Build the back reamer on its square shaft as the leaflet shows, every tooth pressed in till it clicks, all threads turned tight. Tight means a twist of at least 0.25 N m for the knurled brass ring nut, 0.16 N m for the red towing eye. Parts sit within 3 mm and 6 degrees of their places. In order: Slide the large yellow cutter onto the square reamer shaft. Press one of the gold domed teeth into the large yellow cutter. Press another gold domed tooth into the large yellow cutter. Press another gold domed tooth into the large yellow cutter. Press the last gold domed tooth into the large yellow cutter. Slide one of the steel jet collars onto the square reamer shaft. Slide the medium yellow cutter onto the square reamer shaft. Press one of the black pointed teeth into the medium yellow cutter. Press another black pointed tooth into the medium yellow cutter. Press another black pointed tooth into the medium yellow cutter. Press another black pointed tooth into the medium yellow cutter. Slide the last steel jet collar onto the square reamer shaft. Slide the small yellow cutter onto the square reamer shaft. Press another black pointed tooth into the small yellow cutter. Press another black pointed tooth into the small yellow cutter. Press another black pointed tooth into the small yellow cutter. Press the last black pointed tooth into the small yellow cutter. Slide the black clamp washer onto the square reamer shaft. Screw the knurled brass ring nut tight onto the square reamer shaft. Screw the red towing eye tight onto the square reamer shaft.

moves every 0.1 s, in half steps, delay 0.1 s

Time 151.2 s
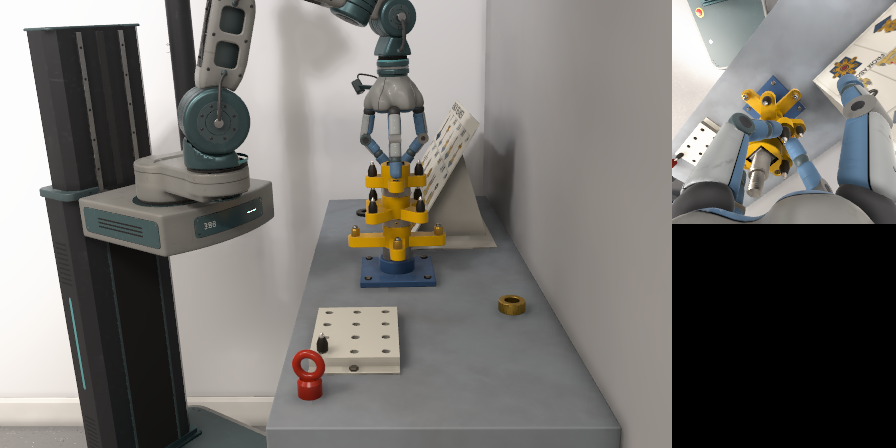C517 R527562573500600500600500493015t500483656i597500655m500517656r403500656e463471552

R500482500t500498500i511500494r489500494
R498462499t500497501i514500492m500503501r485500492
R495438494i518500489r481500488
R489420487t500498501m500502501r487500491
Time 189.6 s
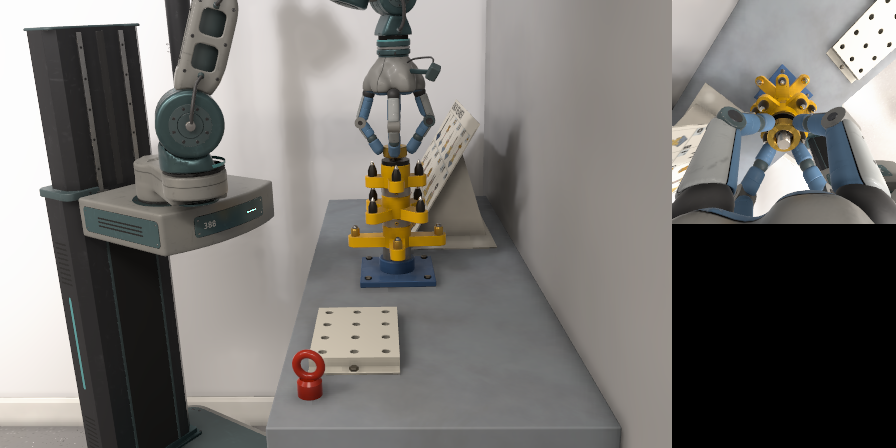C517 R526553562499600500401499515039t500471657i529500657m500528657r471500657e458472546

R500498500500606500500r524500489
R500498500500610500500
R500500500498610499500
R500498500498610499500
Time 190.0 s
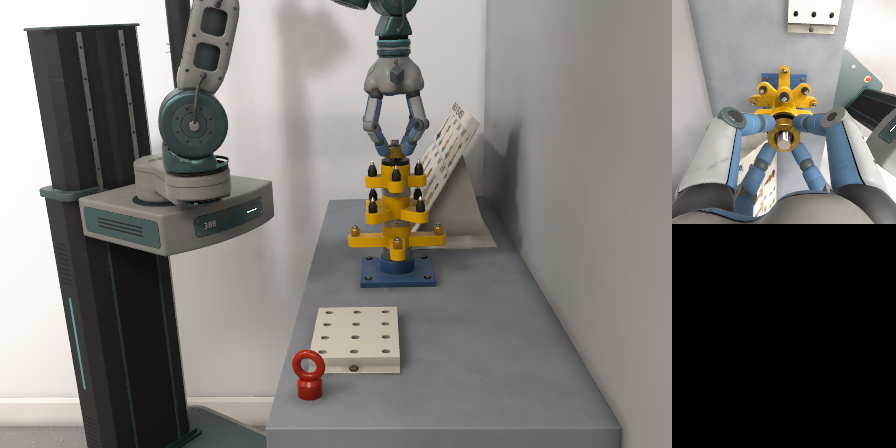C517 R527553562500600500440500580038t500471657i529500657m500528657r472500657e458472546

R500498500500610500500
R500498500500610500500
R500498500500610500500
R500500500500610500500
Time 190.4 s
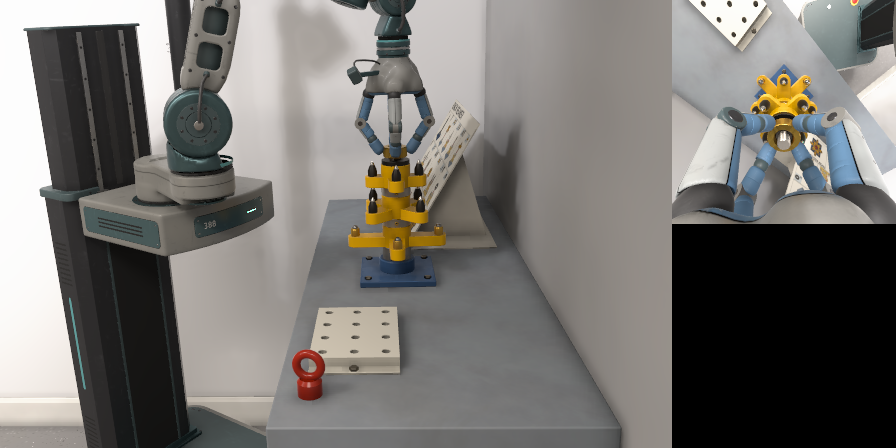C517 R527553562500600500517500599038t500471657i529500657m500528657r472500657e458471546

R500498500500610500500
R500498500499610502500
R500500500499610502500
R500498500500610500500
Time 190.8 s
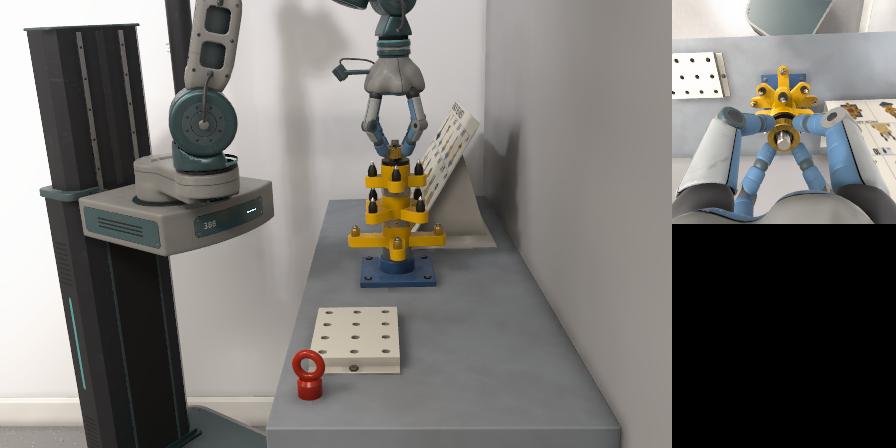C517 R527553562500600500583500555038t500471657i529500657m500528657r472500657e458471547

R499498502500610500500e500502497
R499498502500610500500
R499498502500610500500
R499498502500610500500
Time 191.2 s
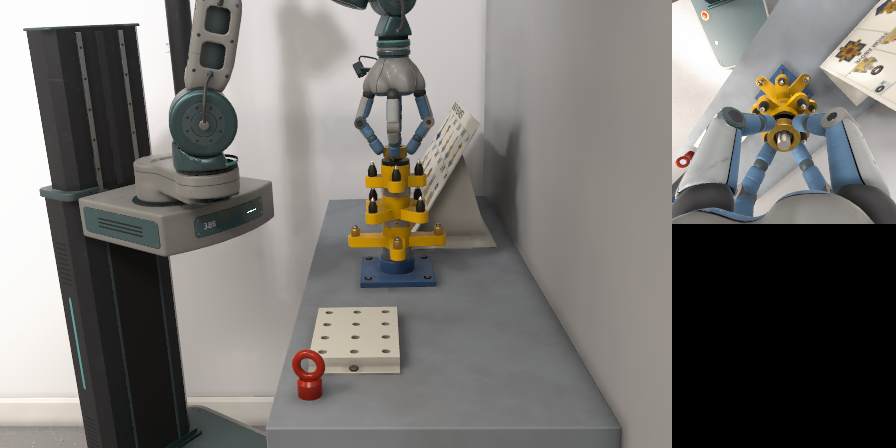C517 R527553562500600500597500477038t500471657i528500657m500528657r472500657e458471547

R500498500500608500500
R499498502500610500500
R499498502500610500500
R499498502500610500500
